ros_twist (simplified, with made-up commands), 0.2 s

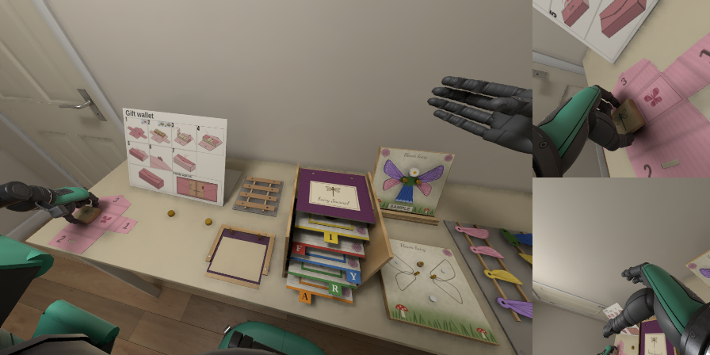R 465 -174 419, -3 98 18, 99 5 -11, 96, tips 15 -12 123, 21 106 124, 4 106 125, -13 107 122, -28 104 102. L 279 745 20, -13 29 -95, -99 -7 11, 32, tips 14 -14 124, 15 -78 125, 6 -45 63, -11 -42 56, -22 -42 51. Base. Head 17 39. Camera 127 24 520, 68 23 -70, 29 -96 -3

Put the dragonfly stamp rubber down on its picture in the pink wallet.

right_twist: {linear: {x: 0.000, y: 0.000, z: 0.000}, angular: {x: 0.00, y: 0.00, z: 0.00}}
right_gripper: {position: 0.096}
right_thumb: {thumb_x: 0.000, thumb_y: 0.000, thumb_z: 0.000}
right_index: {index_x: 0.000, index_y: 0.000, index_z: 0.000}
right_middle: {middle_x: 0.000, middle_y: 0.000, middle_z: 0.000}
right_ring: {ring_x: 0.000, ring_y: 0.000, ring_z: 0.000}
right_little: {little_x: 0.000, little_y: 0.000, little_z: 0.000}
left_twist: {linear: {x: -0.059, y: 0.054, z: -0.005}, angular: {x: 0.00, y: 0.00, z: 0.00}}
left_gripper: {position: 0.017}
left_thumb: {thumb_x: 0.000, thumb_y: 0.000, thumb_z: 0.000}
left_index: {index_x: 0.000, index_y: 0.000, index_z: 0.000}
left_middle: {middle_x: 0.000, middle_y: 0.000, middle_z: 0.000}
left_ring: {ring_x: 0.000, ring_y: 0.000, ring_z: 0.000}
left_little: {little_x: 0.000, little_y: 0.000, little_z: 0.000}
cmd_vel: {linear: {x: 0.000, y: 0.000}, angular: {z: 0.00}}
head: {pan: 0.00, tilt: 0.00}
